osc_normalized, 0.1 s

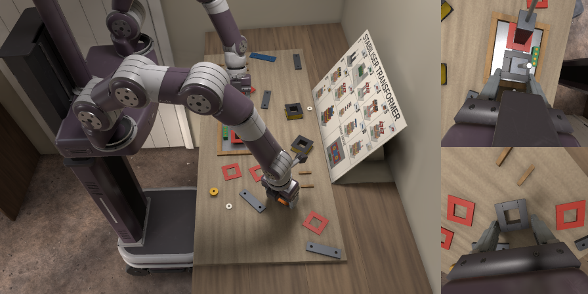R 521 -271 39, 12 16 -98, 79 -62 0, 68. L 395 59 75, -1 -44 -90, -100 -1 1, 56. Base. Camera 428 -837 1007, -8 62 -78, 100 1 -9

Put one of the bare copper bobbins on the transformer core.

[-0.001, -0.002, 0.000, 0.000, 0.000, 0.000, 0.41, 0.001, 0.000, -0.002, 0.006, 0.001, 0.000, -0.44, 0.000, 0.000, 0.000]
